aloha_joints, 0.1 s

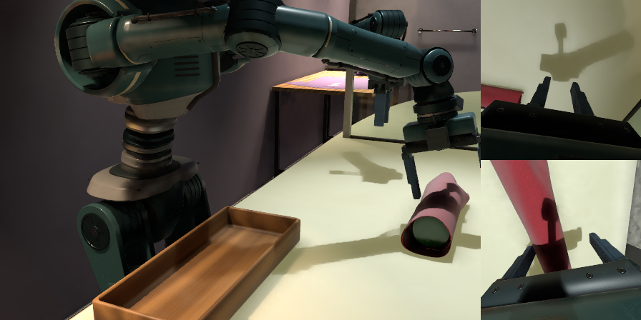R joints 99 1 -120 49 -74 64 -44, 643 -36 76, 27 0 -96, 96 0 27, 104. L joints 83 50 -75 104 88 -100 54, 458 233 132, 0 0 -100, -2 100 0, 39. Torso joints 482. Base. Camera 720 -952 363, -45 85 -27, 88 47 0
[1.456, 0.881, -1.317, 1.809, 1.537, -1.742, 0.940, 0.36, 1.734, 0.012, -2.098, 0.851, -1.289, 1.111, -0.774, 0.94, 0.482, 0.000, 0.000, 0.000]

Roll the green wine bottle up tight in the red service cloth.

[1.456, 0.880, -1.317, 1.807, 1.537, -1.742, 0.939, 0.36, 1.712, -0.022, -2.083, 0.748, -1.275, 1.137, -0.836, 0.94, 0.482, 0.000, 0.000, 0.000]
